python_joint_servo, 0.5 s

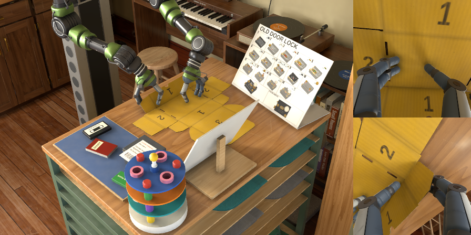R joints -9 -4 91 27 -47 135, 509 -122 33, 14 1 -99, -76 -65 -11, 50, tips 0 -34 145, 12 33 147, -12 33 147. L joints -11 26 50 41 -72 89, 595 50 20, 1 0 -100, 0 -100 0, 50, tips 0 34 146, 12 -34 147, -12 -33 146. Torso joints 788. Base. Camera 1784 -1126 1160, -59 54 -60, 69 72 -4
right.servo_j([-0.151, -0.075, 1.589, 0.464, -0.817, 2.360])
right.gripper.move(0.050)
right.move_thumb(0.000, -0.034, 0.145)
right.move_index(0.012, 0.033, 0.147)
right.move_middle(-0.012, 0.033, 0.147)
left.servo_j([-0.191, 0.454, 0.877, 0.724, -1.253, 1.554])
left.gripper.move(0.050)
left.move_thumb(0.000, 0.034, 0.146)
left.move_index(0.012, -0.034, 0.147)
left.move_middle(-0.012, -0.033, 0.146)
torso.move(0.788)
base.move(0.000, 0.000, 0.000)

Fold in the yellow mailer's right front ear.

right.servo_j([-0.078, 0.117, 1.404, 0.790, -1.084, 1.862])
left.servo_j([-0.187, 0.459, 0.825, 0.732, -1.230, 1.522])
left.gripper.move(0.051)
left.move_thumb(0.000, 0.031, 0.146)
left.move_index(0.012, -0.029, 0.147)
left.move_middle(-0.012, -0.044, 0.148)
torso.move(0.787)
